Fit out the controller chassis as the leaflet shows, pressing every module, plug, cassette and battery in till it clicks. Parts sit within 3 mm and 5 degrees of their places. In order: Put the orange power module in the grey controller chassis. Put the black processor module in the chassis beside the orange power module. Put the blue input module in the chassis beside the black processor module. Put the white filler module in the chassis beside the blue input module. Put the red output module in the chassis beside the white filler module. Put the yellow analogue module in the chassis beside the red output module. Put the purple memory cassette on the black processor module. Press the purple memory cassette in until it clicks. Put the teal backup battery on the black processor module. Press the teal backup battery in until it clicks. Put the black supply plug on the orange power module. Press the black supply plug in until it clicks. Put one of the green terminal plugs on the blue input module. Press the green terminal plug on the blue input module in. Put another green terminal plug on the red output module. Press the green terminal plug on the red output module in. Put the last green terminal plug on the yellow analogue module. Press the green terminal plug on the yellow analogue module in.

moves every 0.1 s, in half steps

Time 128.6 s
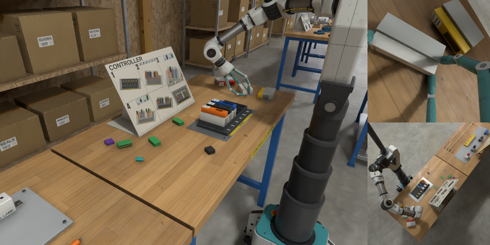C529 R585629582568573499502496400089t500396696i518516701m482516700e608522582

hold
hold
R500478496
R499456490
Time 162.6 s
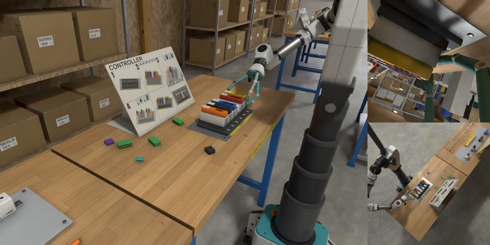C529 R572619525458558430585497447087t500392694i517511699m482511700e680535588

hold
hold
hold
hold
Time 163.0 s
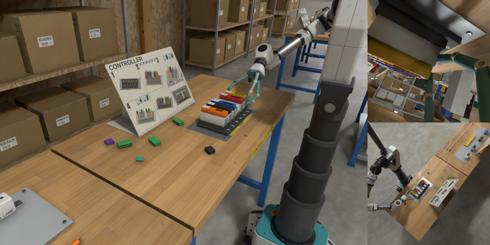C529 R572618524459558430585496447087t500390693i518509699m483510699e680534588

Rt500482490i499501500m499500500
Rt500475485m498500500
Rt500475485i498502501
R502498498t500482487i500502501
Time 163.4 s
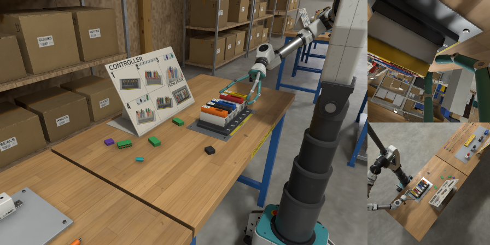C529 R573618524459558430585496447104t500364678i516511700m482510699e681534588

Rt500501501m500501500
Rt500509507i501499499m501500500
Rt500513509m501500500
Rt500508506
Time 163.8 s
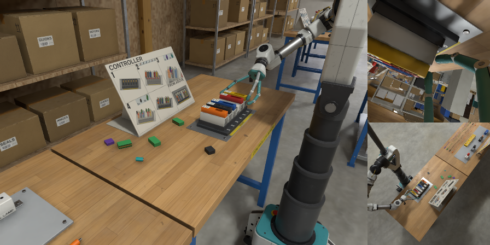C529 R573618524459558430585496447099t500373684i517510699m482510699e681534587

hold
hold
R506480498
R514458503t500501500
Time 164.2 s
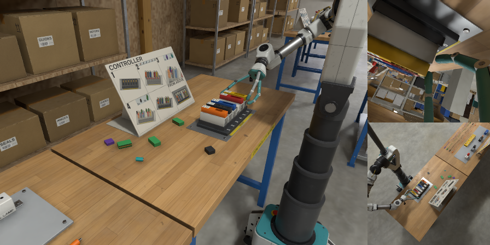C529 R574617524459558430585496447098t500374686i517510699m483510699e681534587

R517428513
R517410519
R511412523
R505428518
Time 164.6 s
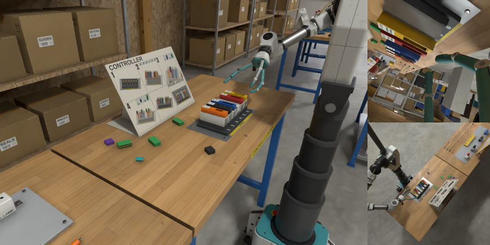C529 R576603528459558430585496447097t500375686i517510699m483510699e688527586

R501454512
hold
hold
hold
hold
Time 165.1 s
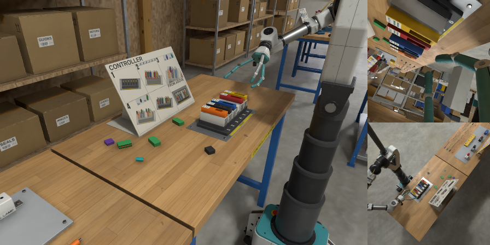C529 R576599529459558430585496447097t500375686i517510699m483510699e689525586

B499502501
B498508503
B495516507
B492526512
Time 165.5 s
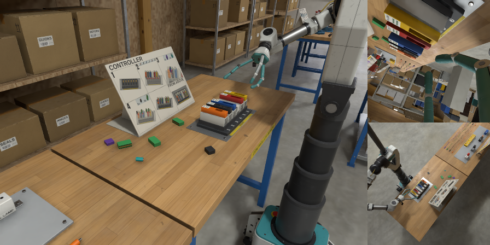C529 R575599527459558429585496448097t500375686i517510699m483510699e687525584

B489535516
B487542519
B484548522
B482554524
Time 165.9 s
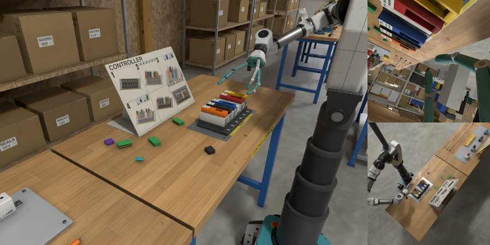C529 R566599505463558427588496453097t500375686i517510699m483510699e674526570

B481559527
B479562529
B478565530
B477567530
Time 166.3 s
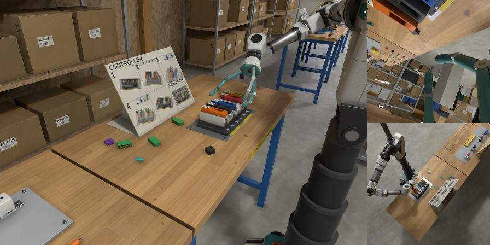C529 R555599473470558424592496460097t500375686i517510699m483510699e658525546

B478567531
B478566531
B478565530
B479562528
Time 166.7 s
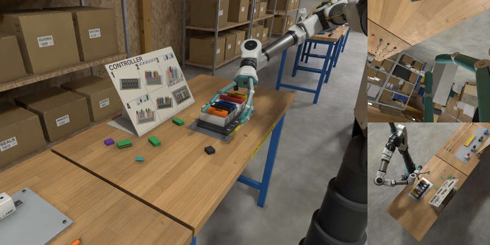C529 R546599437477558422595496469097t500375686i517510699m483510699e642525519

B481557526
B483552524
B485546521
B488539518
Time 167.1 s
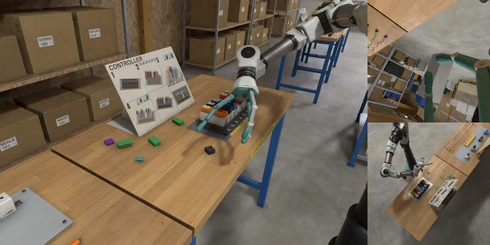C529 R541599408482558421597496475097t500375686i517510699m483510699e632525497

B490531514
B493522510
B496513506
B498505503
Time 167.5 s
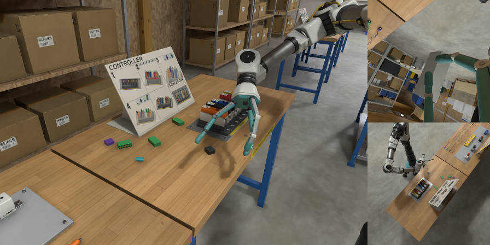C529 R540599394485558420598496479097t500375686i517510699m483510699e627525487

hold
hold
hold
hold
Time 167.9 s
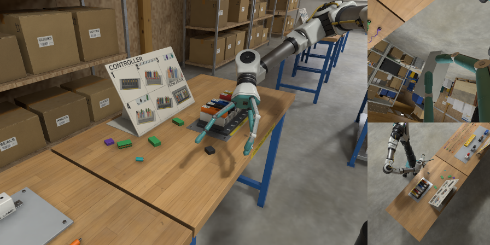C529 R540599396485558420598496479097t500375686i517510699m483510699e627525487

R496498494
R482498503
R463500516
R436502531506504498500
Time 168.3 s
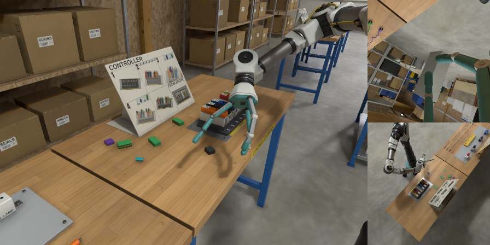C529 R537599396485558420598496479097t500375686i517510699m483510699e625526487

R418506542512508499500
R397506551524514497500
R387504556534520496500
R381502558542528496500
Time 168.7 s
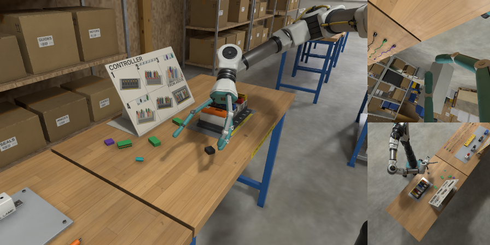C529 R520601405481567428596497472097t500375686i517510699m483510699e615528486

R383504556546532496500e424476494
R385504554548534498500
R385504554550534499500
R385506552552536499500
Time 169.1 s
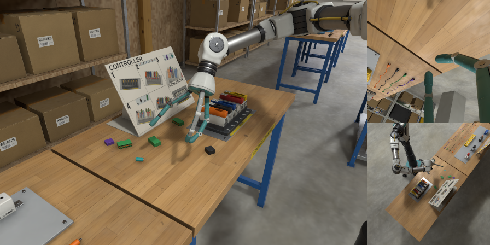C529 R499604417471584453589505455097t500375686i517510699m483510699e600524484

R387508550552538501500
R387510548552538503500
R389510548552538503500
R387512548552538505500
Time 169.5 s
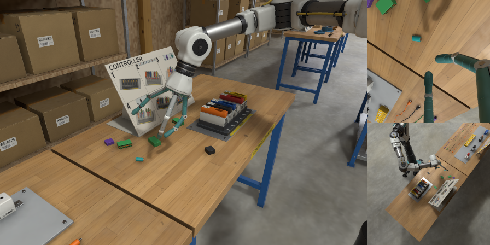C529 R479607429464592487577521440097t500375686i517510699m483510699e582519478

R387514548552540507500e377478430
R387518548552538509500e376482418
R385520550552538509500e379494406
R387524550548534508500e381512394
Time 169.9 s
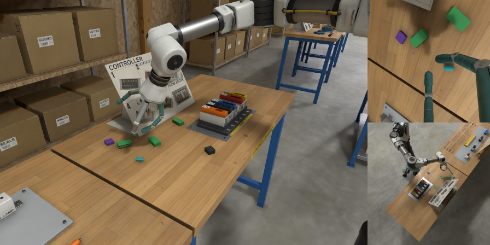C529 R459610440462590522562543434097t500375686i517510699m483510699e560516465

R391528546544532510500
R406532541534524508500
R422534536524516507500
R447532527514508505500
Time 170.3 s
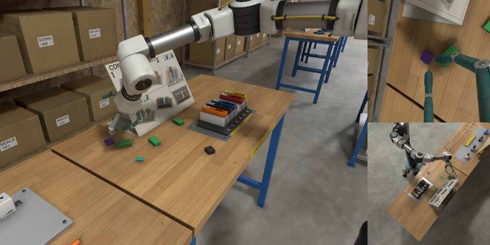C529 R441614450463581546549559436097t500375686i517510699m483510699e544520447

R467528518
R486518507
R496508502
R502502498500500500500
